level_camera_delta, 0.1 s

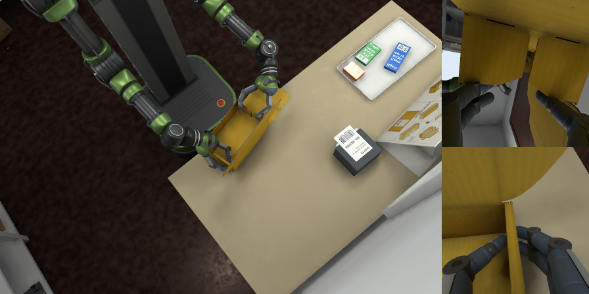R -193 1480 413, 53 63 -57, -66 -11 -74, 7, tips 0 -18 145, 12 6 147, -12 5 146. L -96 1433 611, -58 13 -81, 82 12 -56, 56, tips 0 37 145, 12 -36 147, -12 -36 146. Base. Camera 2334, -13 94 31, 99 14 0

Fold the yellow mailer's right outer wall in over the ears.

R500503500498499498494t500503499i500498499m500497499 L496509501500500499509t500507500i500498500m500497500 B500500500
